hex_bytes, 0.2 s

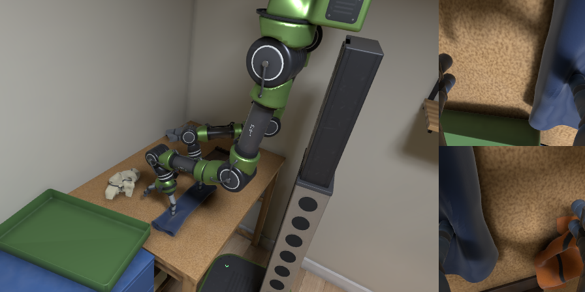R -40 879 1101, -22 97 12, -84 -25 48, 126, tips 0 -73 145, 12 70 147, -12 70 147. L -141 880 923, -22 97 13, 84 25 -48, 126, tips 0 73 145, 12 -70 147, -12 -70 146. Base. Camera 939, 7 52 85, 99 -13 0

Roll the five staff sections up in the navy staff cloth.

7FD86381580080080006C8008008008008008008008008007FA79881680080080009E800800800800800800800800800800800800
